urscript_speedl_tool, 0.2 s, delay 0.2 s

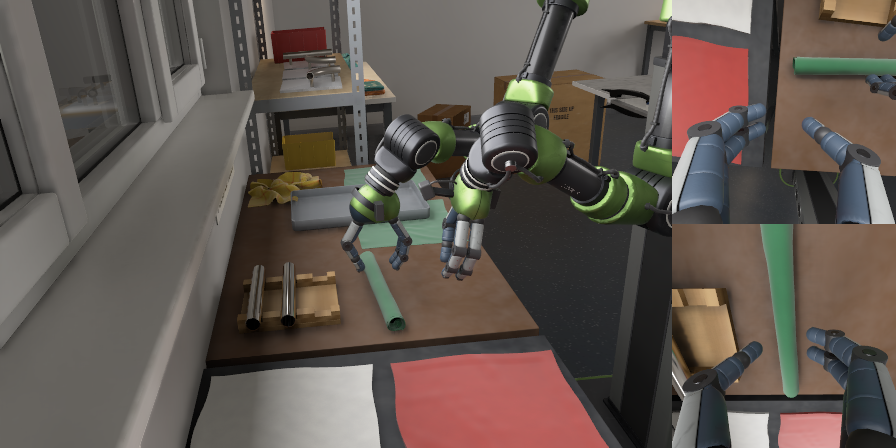R 42 500 986, 0 100 0, 99 0 15, 48, tips 0 -33 145, 12 33 146, -12 33 146. L 153 437 846, -27 96 -2, -6 0 100, 39, tips 0 29 145, 12 -28 147, -12 -28 147. Base. Camera 1370, -3 39 92, 100 7 0

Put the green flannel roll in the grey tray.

speedl(in_tool([-0.002, 0.006, 0.052, 0.00, 0.00, 0.00]), a=5) # right
rq_move(156) # right
set_thumb([0.000, 0.000, 0.000]) # right
set_index([0.000, 0.000, 0.000]) # right
set_middle([0.000, 0.000, 0.000]) # right
speedl(in_tool([0.000, 0.000, 0.000, 0.00, 0.00, 0.00]), a=5) # left
rq_move(174) # left
set_thumb([0.000, 0.000, 0.000]) # left
set_index([0.000, 0.000, 0.000]) # left
set_middle([0.000, 0.000, 0.000]) # left
set_base([0.000, 0.000, 0.00])
